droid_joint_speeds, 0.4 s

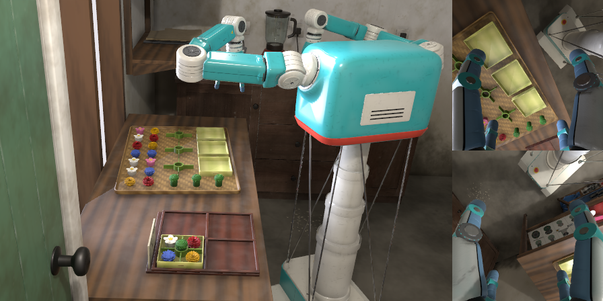R joints 91 19 -57 98 93 -105 7, 353 20 279, 0 0 -100, 0 100 0, 126, tips 0 -73 123, 72 0 123, 0 72 123, -72 0 123. L joints 35 87 -13 130 -73 102 -35, 308 358 266, -3 -8 -100, 1 -100 8, 126, tips 0 73 123, 73 0 123, 0 -73 123, -73 0 123. Torso joints 470. Base. Camera -1272 978 792, 84 -32 -43, -33 -94 5

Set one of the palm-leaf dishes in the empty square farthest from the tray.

[0.00, 0.00, -0.01, 0.00, 0.00, 0.01, 0.00, 0.00, 0.000, 0.000, 0.000, 0.000, 0.000, 0.000, 0.000, 0.000, 0.000, 0.000, 0.000, 0.000, -0.71, -0.16, 0.41, 0.08, -0.25, -0.12, -0.05, 0.00, 0.000, 0.000, 0.000, 0.000, 0.000, 0.000, 0.000, 0.000, 0.000, 0.000, 0.000, 0.000, 0.004, 0.000, 0.000, 0.000]
